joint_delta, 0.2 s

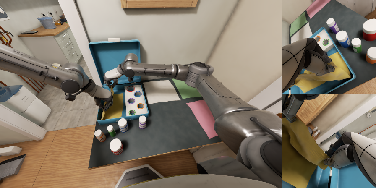R joints 73 37 -67 102 78 -43 -16, 652 85 115, 25 19 -95, -2 98 19, 0, tips 17 44 135, 26 55 136, 7 54 137, -11 51 131. L joints 122 56 -128 133 111 -20 -19, 476 119 109, 1 20 -98, 4 98 20, 0, tips 17 -42 135, 22 -54 135, 7 -51 136, -11 -52 132. Torso joints 693. Base. Head -12 46. Camera 135 -16 542, 68 -14 -72, -20 -98 0

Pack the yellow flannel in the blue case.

R471516514502539526448500t502524490i496488494m499491495r500501501 L522444469496471525554500t503475490i499514494m499506496r500500500 B500500500
